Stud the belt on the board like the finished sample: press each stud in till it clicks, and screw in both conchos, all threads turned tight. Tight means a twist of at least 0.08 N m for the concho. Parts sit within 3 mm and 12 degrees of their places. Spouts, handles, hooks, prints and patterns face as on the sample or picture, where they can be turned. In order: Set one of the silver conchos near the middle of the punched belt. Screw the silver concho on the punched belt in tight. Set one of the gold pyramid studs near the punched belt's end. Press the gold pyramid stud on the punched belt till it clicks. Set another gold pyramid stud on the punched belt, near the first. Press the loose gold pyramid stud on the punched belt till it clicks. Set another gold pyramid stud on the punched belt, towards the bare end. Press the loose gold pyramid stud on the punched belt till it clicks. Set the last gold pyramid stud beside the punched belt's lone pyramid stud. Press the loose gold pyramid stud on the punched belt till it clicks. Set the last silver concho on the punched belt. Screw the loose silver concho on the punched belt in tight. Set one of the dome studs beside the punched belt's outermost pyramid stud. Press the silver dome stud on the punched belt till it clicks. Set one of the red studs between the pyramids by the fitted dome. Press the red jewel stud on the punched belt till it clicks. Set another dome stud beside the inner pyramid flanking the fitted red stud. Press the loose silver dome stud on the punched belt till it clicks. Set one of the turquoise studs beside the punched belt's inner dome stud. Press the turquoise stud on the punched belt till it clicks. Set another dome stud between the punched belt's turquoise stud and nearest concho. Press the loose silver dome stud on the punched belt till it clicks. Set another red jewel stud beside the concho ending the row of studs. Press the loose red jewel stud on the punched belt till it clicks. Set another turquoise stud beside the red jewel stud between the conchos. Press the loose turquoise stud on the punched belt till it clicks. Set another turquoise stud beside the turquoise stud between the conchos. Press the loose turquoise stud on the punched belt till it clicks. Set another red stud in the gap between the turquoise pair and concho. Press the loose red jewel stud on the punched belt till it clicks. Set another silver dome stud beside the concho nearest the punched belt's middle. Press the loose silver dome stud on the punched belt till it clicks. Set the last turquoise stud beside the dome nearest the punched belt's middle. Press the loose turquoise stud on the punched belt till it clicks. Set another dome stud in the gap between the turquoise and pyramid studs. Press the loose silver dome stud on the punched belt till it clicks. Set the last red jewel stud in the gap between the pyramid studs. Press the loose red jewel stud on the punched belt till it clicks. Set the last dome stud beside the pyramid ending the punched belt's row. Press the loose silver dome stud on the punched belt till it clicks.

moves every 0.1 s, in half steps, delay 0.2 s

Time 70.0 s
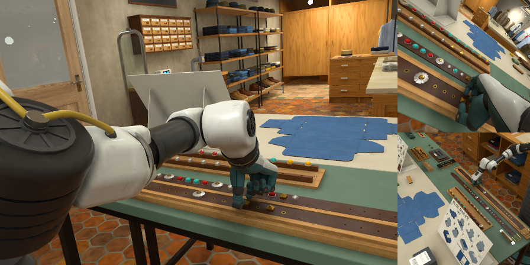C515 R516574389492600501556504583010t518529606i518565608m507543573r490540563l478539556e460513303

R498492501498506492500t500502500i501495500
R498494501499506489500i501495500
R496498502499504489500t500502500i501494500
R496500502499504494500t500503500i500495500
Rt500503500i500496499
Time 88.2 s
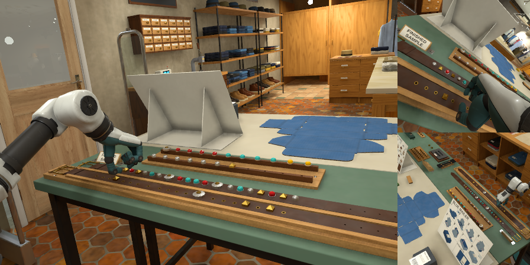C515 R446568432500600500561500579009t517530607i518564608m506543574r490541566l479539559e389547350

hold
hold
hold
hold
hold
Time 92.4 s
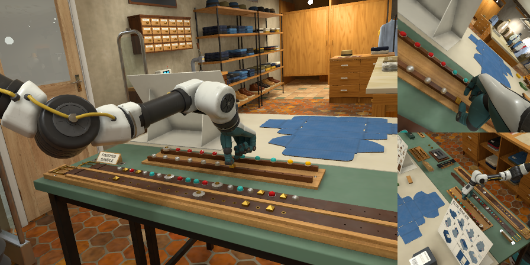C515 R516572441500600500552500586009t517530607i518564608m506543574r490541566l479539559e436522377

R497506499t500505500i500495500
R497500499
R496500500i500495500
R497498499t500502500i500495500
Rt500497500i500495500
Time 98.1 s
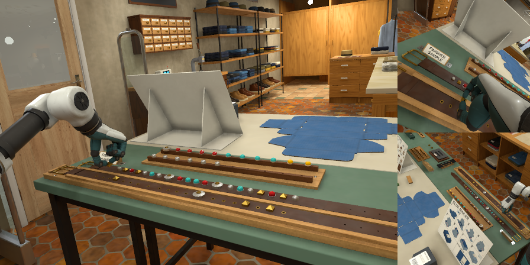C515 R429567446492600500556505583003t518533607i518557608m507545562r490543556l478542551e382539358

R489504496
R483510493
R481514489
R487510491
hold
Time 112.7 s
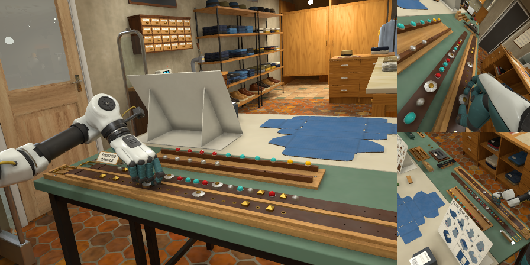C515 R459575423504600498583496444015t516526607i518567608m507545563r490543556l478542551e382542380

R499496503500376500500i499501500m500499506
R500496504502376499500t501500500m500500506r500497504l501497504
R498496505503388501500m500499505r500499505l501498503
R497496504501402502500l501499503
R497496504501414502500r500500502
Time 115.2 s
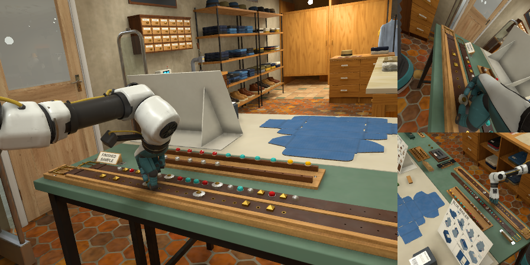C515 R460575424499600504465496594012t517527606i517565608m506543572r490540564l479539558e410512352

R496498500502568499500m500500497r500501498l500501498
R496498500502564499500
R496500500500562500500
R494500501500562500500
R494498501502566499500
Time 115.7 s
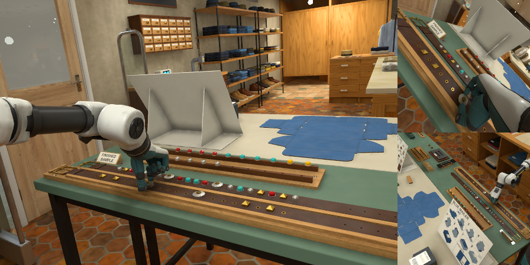C515 R460575423501600504526495596012t517527607i517565608m506543568r490541561l479540555e408503337

R496498500502568499500
R496500500500578500500
R496500502499594498500
R496498502499608498500
R496498502499612498500
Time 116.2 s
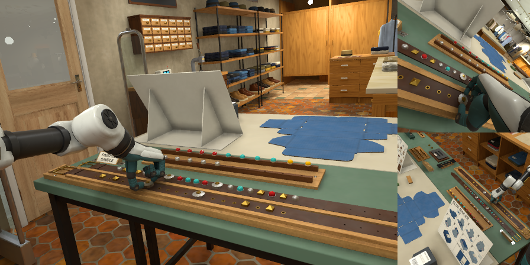C515 R460575423503600504573495568012t518527607i517565608m506543568r490541561l479540555e398516336

R496500502500612500500
R495500503500614500500
R495500503498614501500
R495500504497612499500i501495498m500501499r500501499
R497500504497580499500t500501499i500498499
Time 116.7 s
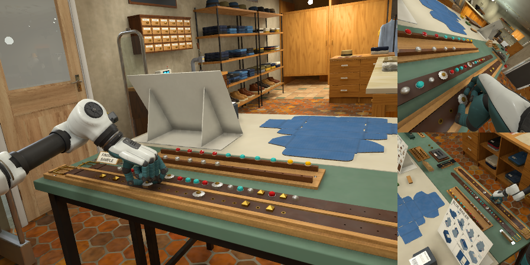C515 R459575422505600500598495483012t518527607i517565608m506543568r490541561l479540555e382540364

R497498504499530498500t500499500i500500501m500499500r500499500
R499498498500468500500t500497500i500502500m500499501r500499501
R499500498500418500500t500495501i500504500
R500498496500390500500t500497500
R499494498499380498500i500503500m500500502r500500502l500500502
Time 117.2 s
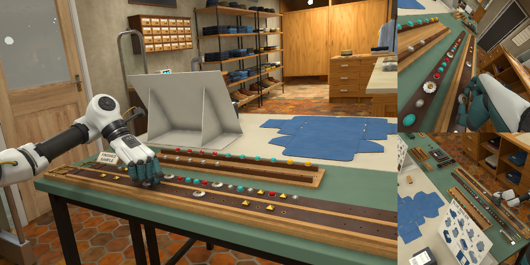C515 R459575423504600497581495441013t517526606i517566608m507543568r491541561l479540554e382542381

R500494500501376497500m500500504
R499496503502376499500m500500505r500500502
R498496505503384501500r499500502l500500502
R497496504501398502500t499500500
R498496505501410502500t499500500r500500502
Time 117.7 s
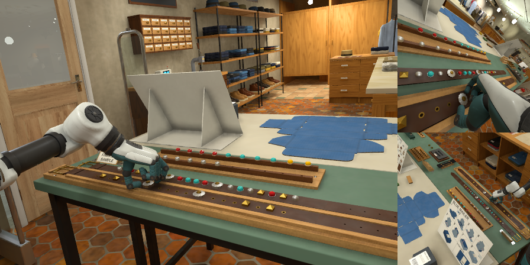C515 R460575422505600501594495535018t518524606i517570608m506543572r491541563l479540556e389530346

R500496504502422499500l500499501
R502496504502432499500
R501496502502438499500
R503496501500440500500l501500501
R501496502500438500500
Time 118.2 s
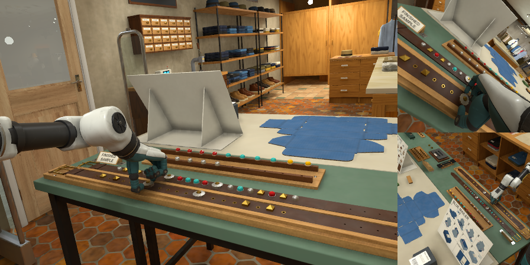C515 R459575423503600504545495589018t517524606i517570608m506543573r490541565l478539559e404507335

R499494503500434500500
R495494504501434502500
R495496504501432502500m500500501r500500501
R495498504500422500500
R497498504500410500500
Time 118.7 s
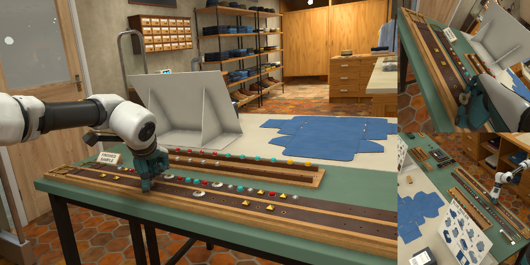C515 R460575423500600505495495600018t517524606i517570608m506543573r490541565l479539559e410506342

R495496504500418500500t500505500i500495499
R495496504500442500500
R496496500497468499500i500495500
R495496498498486501500t500498500i501495500
Ri501495500
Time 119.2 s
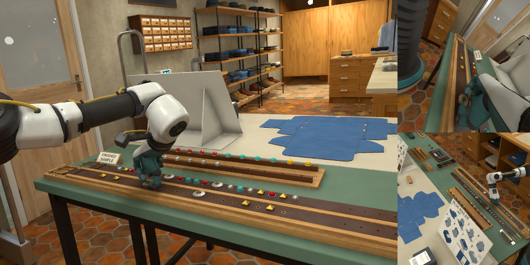C515 R460575424497600505437494577013t517526606i517567607m506543574r490541566l479539559e412516365

R497498499t500501499i500499499
Rt500505498i500498498m500500498r500500498l500500499
Rm500500497r500500497l500500497
Rt501505498i501495498m500500497
Ri501494498m500500497r500500497l500500497
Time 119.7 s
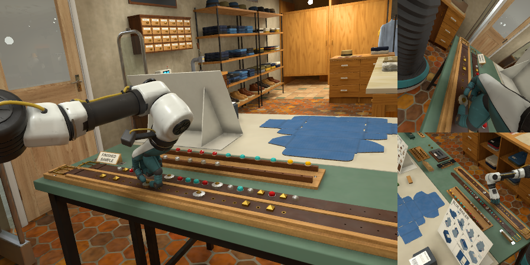C515 R459575424496600504432494573013t517526606i518564608m506543574r490541566l479539559e412516368

R497498499499522498500t500505498i501493497m500500497r500500497
R499498498499556498500m500500497l501501498
R498498496499584498500m500500497r500500497l501501498
R498498496500590500500
R498498496500586500500m500500497r499500497l500500498
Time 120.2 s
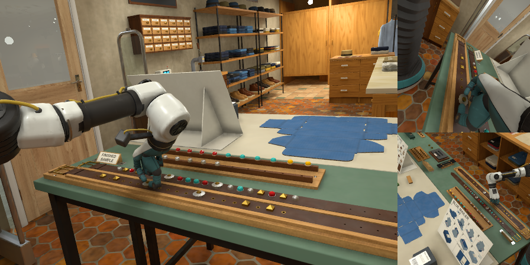C515 R460575424497600504444495583012t518527607i517565608m507543569r491540561l479540555e411515361

R499500498502580499500
R497498499502570499500m500501497r500501498l500501498
R496498500502562499500
R496498500500560500500
R496498502500560500500i501492497m500501499r499501499l500501499
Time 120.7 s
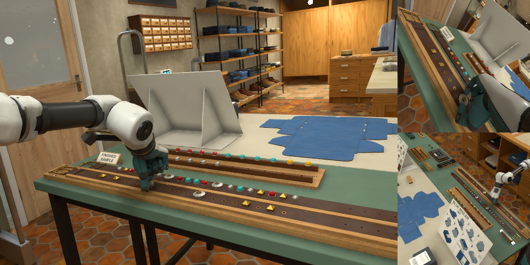C515 R460575423501600505510495599012t517527607i517565608m507544564r490541558l479541552e409504339

R496498502500564500500
R496498502502566499500
R496498500501570497500
R496498500499584498500
R497498499500602500500
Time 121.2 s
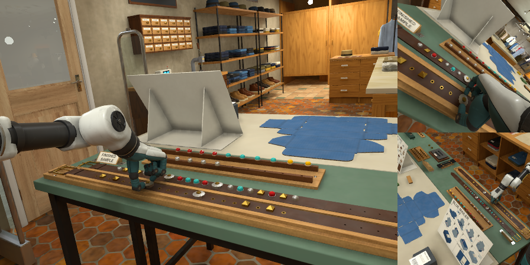C515 R460575423502600504558495581013t517527607i517565608m507545563r490542556l478542551e402510335

R497498499500614500500
R496498502499614498500
R495498503497614499500
R495498503498614501500
R496498502498616501500
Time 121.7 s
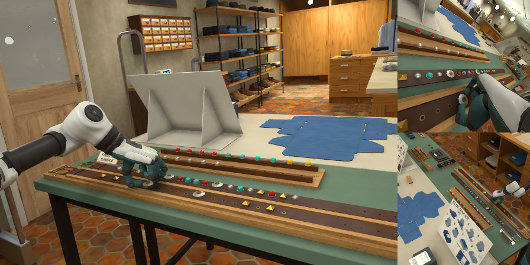C515 R460575422505600501599495512013t518527607i517565608m507545563r490542556l478542551e386535353

R496498502498604501500t500504498i501495498r500501500
R496498502497558499500t500501500i500498500
R497498499499500498500t500499500i500501500r500499500
R498498496500442500500t500496500i500504500r500499500
R498498496500402500500t500495500
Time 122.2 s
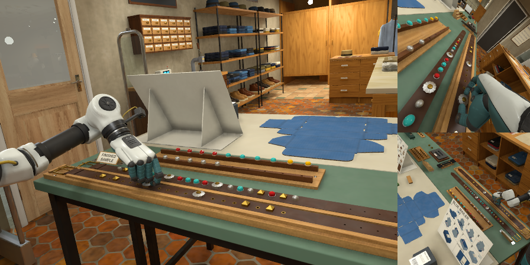C515 R459575423504600497576495435013t517527607i517565608m507545563r490542556l478542551e382542383

R501498497500382500500t500497500i500504500m500500501l500500501
R500496500500376500500m500499505r500499504l500499501
R499494503500378500500t500501500m500498507l501498505
R497494504502380499500m500498508r500499507l500499503
R497496504503394501500t499500500m500500506l501498505
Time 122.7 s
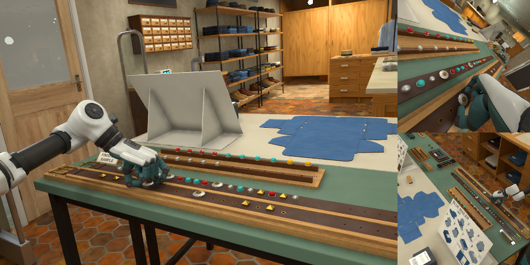C515 R460575422505600500600495505020t517523607i517570608m507545564r490541557l478542551e384537356

R499496503503406501500r500500504l500499504
R500496504501416502500l501499503
R502496504500426500500
R502496504500434500500
R501496502502438499500
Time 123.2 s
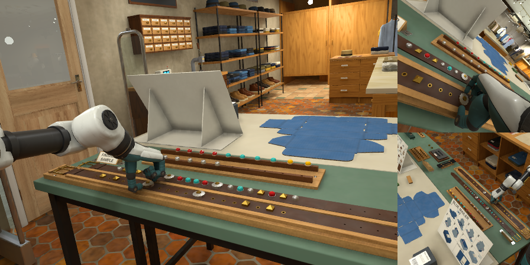C515 R459575423503600503561495579018t517524607i517571608m507544573r490540565l479539558e401511335

R501496502502440499500
R501496502500436500500l500500501
R497496504501436502500
R495496504501434502500m500500501r500500501
R497496504500426500500
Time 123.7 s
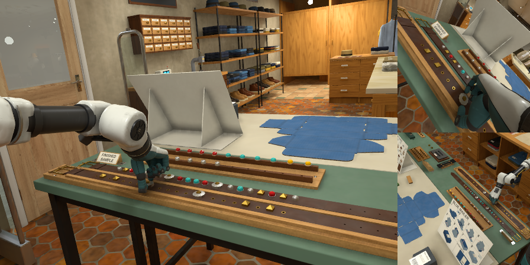C515 R460575423501600504511495599019t517524607i517571608m507544573r490540565l479539559e409504339

R497496504500414500500
R495496504500410500500t500505500i500495500
R494496505500430500500
R495496503498456501500i500495500
R496498497497486499500t500498500i501495500
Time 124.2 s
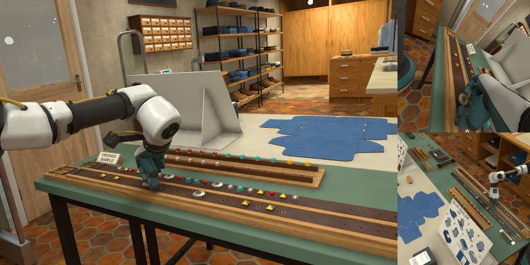C515 R460575423497600505448494586017t517524607i517569608m506544574r490540566l479539559e411515359

R496498497497510499500i501495500
R498500496499546498500i500497500
R502500495499576498500t500502499i500498499
R501500493499588498500t500505498i500497498m500500498r500500498l500500498
R499498494500586500500m500500497r500500497
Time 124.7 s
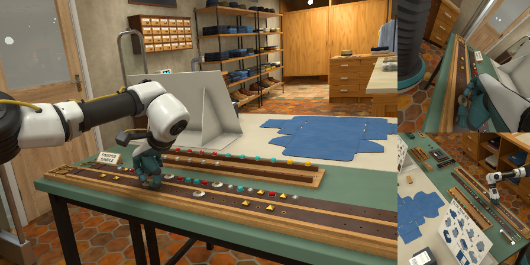C515 R459575424497600504442495581014t517524607i518563608m507544574r490540566l479539559e411516362

R496500497500580500500m500500497r500500497l501500497
R496500500500572500500t501501499m500500497r500500497
R496500500500566500500m500500497l500501498
R496500500502562499500m500500497r500501498l500501498
R496498500502562499500
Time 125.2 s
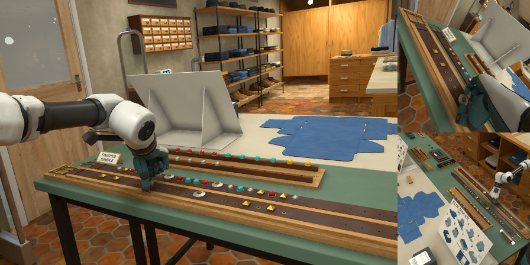C515 R460575423500600504507496600012t517527606i517565608m507544570r490540562l479539556e409504340

R494498501502564499500
R494498501500566500500t500502499i501494498m500500499r500501498l500500499
R494498501500568500500
R494498501499582498500t500503499i501493497m500501498r500501498l500501498
R496500500499598498500
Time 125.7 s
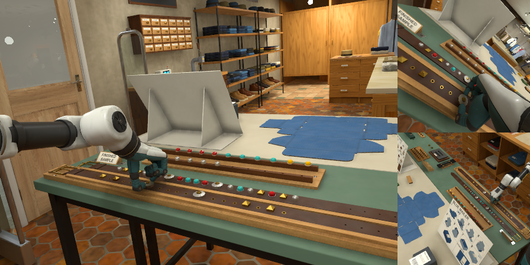C515 R460575423503600504556495582012t517527606i517565608m507544567r490541560l479540554e403509335

R496500500501610497500t500504498m500500497r500501498l500501498
R496498500502612499500
R496498502500614500500
R496500502498614501500
R495500503497614499500
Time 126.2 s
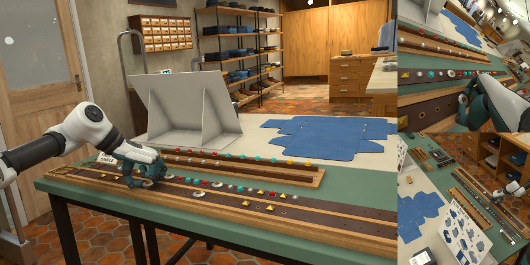C515 R460575422505600501598495517012t517527607i517565608m507544564r490543557l478541552e386534351

R495498503499610498500t500503498i501493497m500501499r499500499
R495498503499570498500t500501499i501497499r500500499
R496498502499520498500t500499500i500501500m500500501r501500500
R499498498499456498500t500497500i500503500m500499501r500500501
R501498497500412500500t499495500i499504500
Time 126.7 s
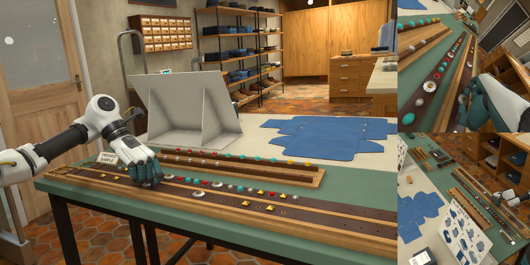C515 R459575423504600497577495436013t517527607i517565608m507545563r490543556l478541551e382542383

R500496496500386500500t500497500i499504500
R499494498500378500500m500499505r500500502l500499504
R498496501502376499500m500500506r500497504l500499503
R500496504502378499500m500500506r500498506l501498505
R498494505502390499500m500500505l501499504
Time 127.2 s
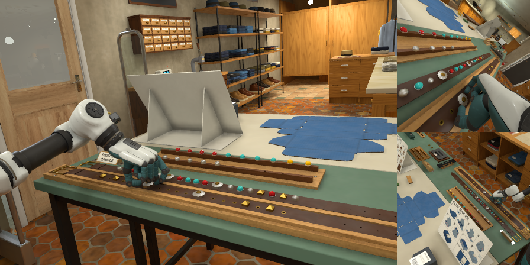C515 R459575422505600499600495498019t517523606i517570608m507544565r490542558l478541552e384538359

R498494505502402499500r500501503l501499504
R498496505503412501500r500500502l500500502
R500496504503424501500m500500501r500500502
R501496502502432499500
R501496502500440500500
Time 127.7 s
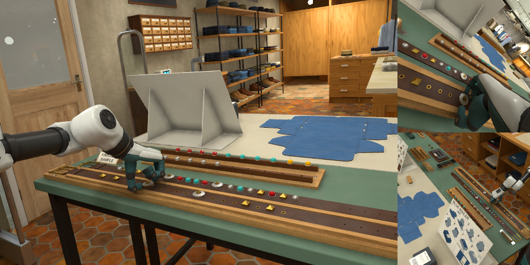C515 R459575423503600503564495577018t517523606i517570608m507543573r490541564l479539559e400513335

R501496502500442500500
R499496503500440500500m500500501
R499496503500436500500
R497496504501432502500l500500501
R497496504501430502500
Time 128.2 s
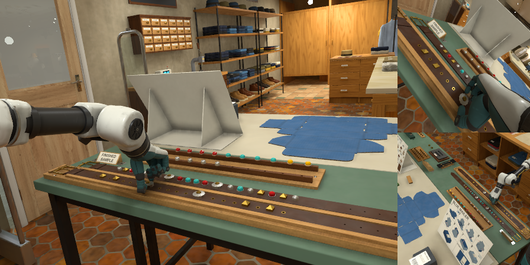C515 R460575423501600504516495599018t517523606i517570608m507543574r490540566l479539559e408504338

R497496504500420500500
R497496504500410500500t500501500i500498499
R494496505500420500500t500505500i501494499
R493496503500444500500
R496498500497470499500i500495500
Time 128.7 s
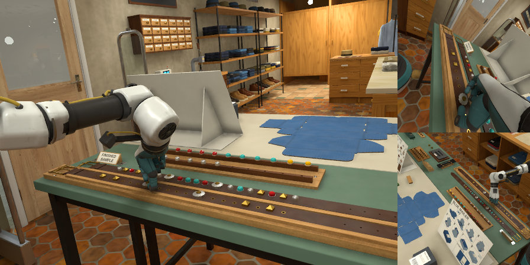C515 R460575423498600505454495588018t517524606i517570608m507543574r490540566l478539560e411514356

Rt500498500i501496501
Rt499499500i500499500
Rt500502499i501498499m500500499r500500499l501500499
Rt500505498i500496497m500500497r500500497l501500497
Ri501495497
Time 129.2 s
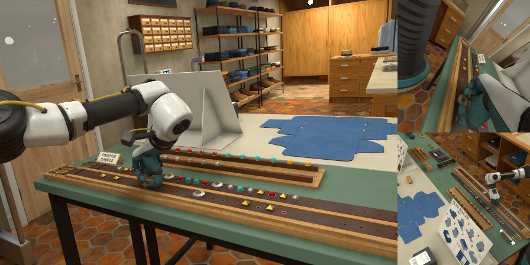C515 R459575424496600504432495573013t517525607i518564608m507543574r490541566l478539560e412516368

Rt500504498m500500497r500500497l501500497
R497498499500524500500m500500497r500500497
R499498498500560500500m500500497l500500498
R498498496500586500500m500500497r500500497l500500498
R497498495500590500500
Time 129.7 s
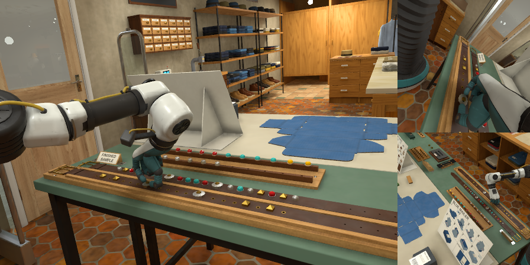C515 R460575424497600504435495576012t517527606i518565608m507543570r490540562l479539556e412516366

R496498497502584499500m500500497r500501497l500501498
R497498499502578499500
R496498500502570499500m500500497l500501498
R496498500500562500500m500501498r499501498
R496498502500558500500
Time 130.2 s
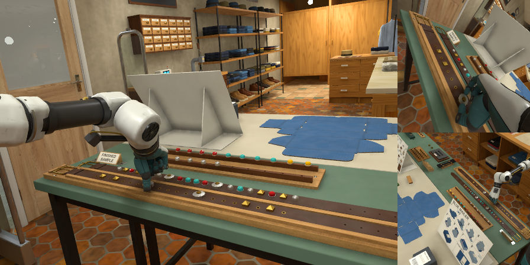C515 R460575423500600505500495600012t517527606i518566608m507543566r490541558l479540553e409506341

R496498502500560500500
R496498502502564499500m500501499r500502499l500501499
R496496502501566497500
R496496502499572498500
R496498502500586500500
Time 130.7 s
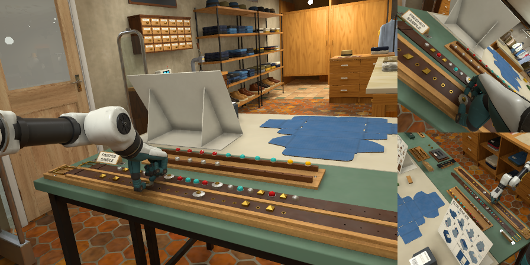C515 R460575423502600504549495587013t517527606i518566608m507545563r490542556l478541551e404507335

R496498502500602500500
R496496502499612498500
R496496502499614498500
R496498502499616498500
R496498502500616500500
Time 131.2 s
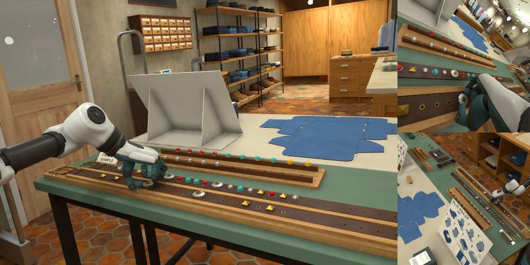C515 R460575422505600502595495530013t517528606i518566608m507545563r490543556l478542551e389531347

R495498503498614501500
R495496504498600501500t500502499i500496499
R497496504497552499500t500501500i500499500
R498496501497494499500t500498500i500502500
R498498496500436500500t500496500i500504500
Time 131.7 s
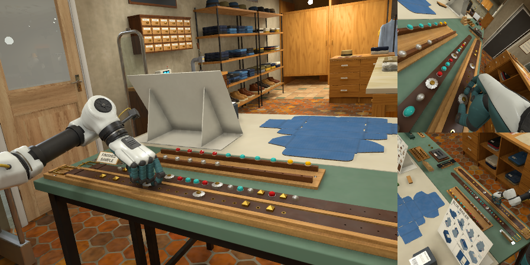C515 R459575422504600498580495440013t517528606i518566608m507545563r490543556l478542551e382542381

R500498496500400500500
R501496497500382500500i500503500m500499503r500499502l500499501
R500494500500376500500m500499507r500496504l501497503
R499494503502376499500m500498507r500499505l501498505
R497496504502380499500m500500506r500499503
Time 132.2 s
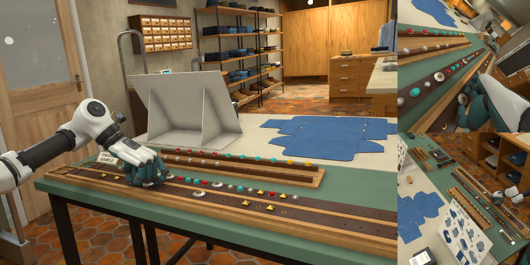C515 R460575422505600499599495485018t517524607i517570608m507545563r490543556l478541551e382540364

R498496505503394501500m500500504r500500502l500500502
R498496505501406502500i499500500m500500503r500500502l500500502
R500496504501416502500r500500502
R500496504500428500500r500500502
R501496502502436499500r500500502l501500502
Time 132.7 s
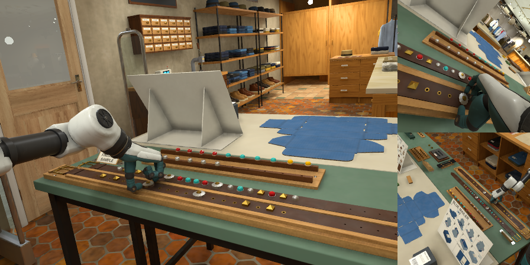C515 R459575423504600503569495572018t517524606i517570608m507543573r490541561l478539556e399515336

R501496502503442501500r500500502
R501496502501440502500r500500502
R499496503500438500500l500500501
R499496503500434500500
R497496504500434500500
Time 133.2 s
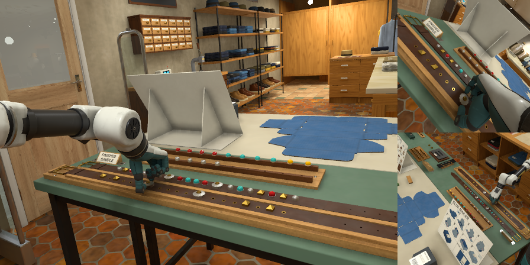C515 R460575423501600505522495598018t517524606i517570608m507543573r490541565l479539559e408504337

R497496504500426500500
R497496504500416500500m500500501r500499501
R497496504500410500500t500505500i500495500
R494496505500430500500
R495496503498456501500i501495500
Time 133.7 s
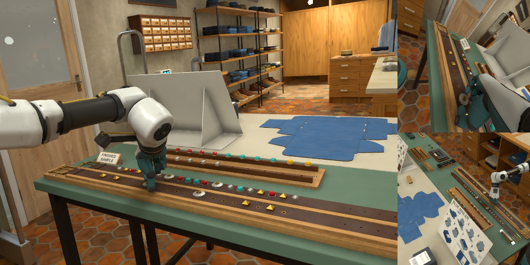C515 R460575423498600505462495592018t517524606i517570608m507543574r490541566l479539559e411512352

R496496500498486501500t500498500i501495500
R497498499497510499500i501495500
R500498496499546498500i500497500
R501498493499576498500t500503499i500499499r500500499
R501498493499588498500t500505498i500497498m500500497r500500497l500500498
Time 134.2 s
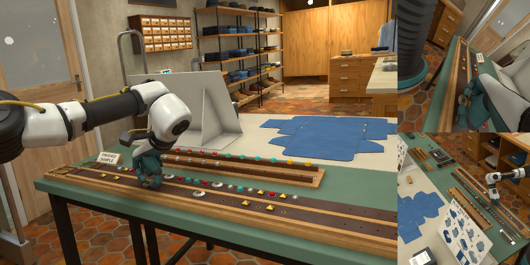C515 R459575424496600504435494576013t517525607i518563608m507543574r490540566l479539559e412516366

R498498496500584500500i501496497
R497498499500580500500i501494497m500500497r500500497l501500497
R496498500500574500500t500504498i501493497m500500497r500500497
R496498500502566499500m500500497r500500497l501501498
R496498500502562499500m500500497r500500497l501501498
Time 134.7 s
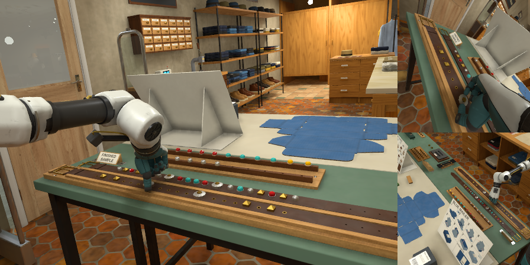C515 R460575423499600504495496600012t517527607i518565608m507543571r490540563l479539557e409506342

R496498500502562499500
R496498502500564500500m500500497r500501497l500500498
R496498502500566500500
R496498502499568498500m500500497l500500498
R496498500501582497500m500501498r499501498l500501498
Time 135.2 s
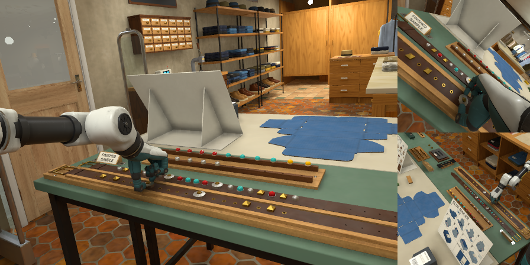C515 R460575423502600504547495588012t517527607i517565608m507543567r490540559l479540554e404507335

R496498500501598497500
R496498500500608500500
R494498501500614500500m500501499r500502499l500501499
R494498501499614498500
R494498501499614498500
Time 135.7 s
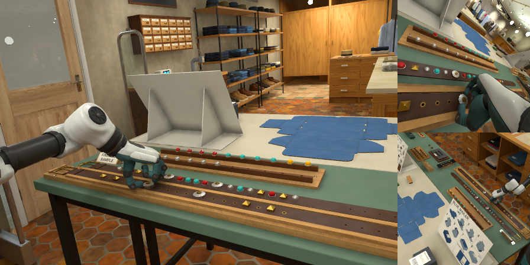C515 R460575422504600502594495535012t518527607i517565608m507544564r490541556l478541551e390529345

R494498501497612499500
R496498502498608501500t499503498i501493497
R496498502497572499500t500501499i501497499
R496498500499520498500t500499500i500501500
R496498497499458498500t500497500i499503500
